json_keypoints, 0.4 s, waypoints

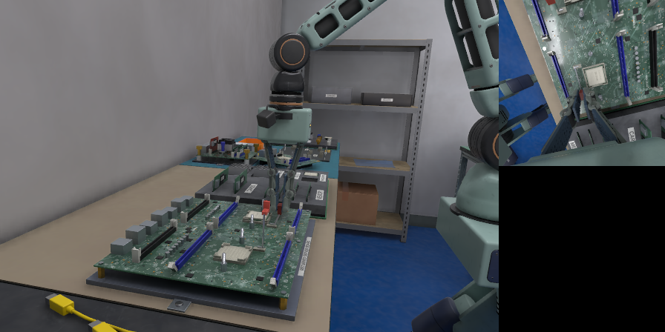R 443 93 35, 0 0 -100, 100 -2 0, 9. Base. Camera 354 792 252, 21 -96 -21, -97 -22 3
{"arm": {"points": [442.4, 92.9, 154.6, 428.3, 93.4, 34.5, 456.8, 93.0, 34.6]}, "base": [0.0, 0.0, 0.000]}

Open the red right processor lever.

{"arm": {"points": [442.8, 102.2, 172.7, 432.9, 102.7, 52.7, 453.1, 102.4, 52.8]}}
